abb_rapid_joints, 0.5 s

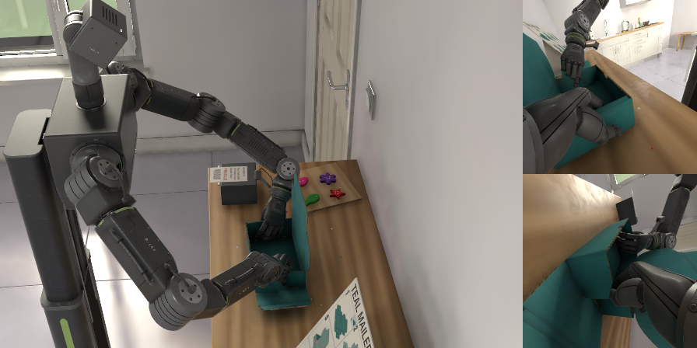R joints 45 45 -82 95 67 -21 -57, 485 -102 33, 50 5 -86, -3 100 4, 0, tips 19 47 101, 12 56 108, 5 34 67, -8 33 53, -18 34 44. L joints 51 28 -80 59 117 -71 -69, 426 100 23, -47 -7 -88, 1 100 -8, 3, tips 14 -28 105, 17 -44 104, 3 -43 103, -11 -42 102, -23 -43 91. Torso joints 892. Base. Camera 363 -1424 1397, 4 80 -60, 100 -6 -2
T_ROB_R: MoveAbsJ [44.7,45.4,-82.3,94.9,66.7,-21.0,-56.5], vmax, fine, tool0;
T_ROB_R: g_MoveTo 0.0;
T_ROB_R: Set_thumb [19.2,47.4,101.1];
T_ROB_R: Set_index [12.2,56.3,107.6];
T_ROB_R: Set_middle [4.7,34.4,67.0];
T_ROB_R: Set_ring [-8.0,32.5,52.9];
T_ROB_R: Set_little [-17.8,33.7,44.3];
T_ROB_L: MoveAbsJ [51.1,28.1,-80.3,59.1,117.0,-71.5,-68.9], vmax, fine, tool0;
T_ROB_L: g_MoveTo 3.2;
T_ROB_L: Set_thumb [13.7,-27.7,104.8];
T_ROB_L: Set_index [16.9,-43.7,104.1];
T_ROB_L: Set_middle [3.2,-43.2,103.1];
T_ROB_L: Set_ring [-10.8,-41.6,102.2];
T_ROB_L: Set_little [-23.0,-43.4,91.2];
Set_torso [892.3];
Set_base [0.0,0.0,0.0];

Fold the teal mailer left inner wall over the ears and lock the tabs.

T_ROB_R: MoveAbsJ [45.2,44.8,-82.9,93.8,68.2,-21.1,-57.8], vmax, fine, tool0;
T_ROB_R: g_MoveTo 18.0;
T_ROB_R: Set_thumb [47.3,86.8,62.7];
T_ROB_R: Set_index [20.6,113.4,88.8];
T_ROB_R: Set_middle [3.6,119.5,94.4];
T_ROB_R: Set_ring [-15.0,117.8,85.6];
T_ROB_R: Set_little [-36.2,99.4,75.5];
T_ROB_L: MoveAbsJ [50.5,23.9,-80.3,50.1,119.4,-76.3,-70.6], vmax, fine, tool0;
T_ROB_L: g_MoveTo 0.0;
T_ROB_L: Set_thumb [18.5,-67.4,81.2];
T_ROB_L: Set_index [16.4,-26.2,94.5];
T_ROB_L: Set_middle [3.8,-38.2,100.2];
T_ROB_L: Set_ring [-9.8,-36.8,100.0];
T_ROB_L: Set_little [-22.5,-43.5,91.2];
Set_torso [891.0];
Set_base [-0.1,0.0,0.0];
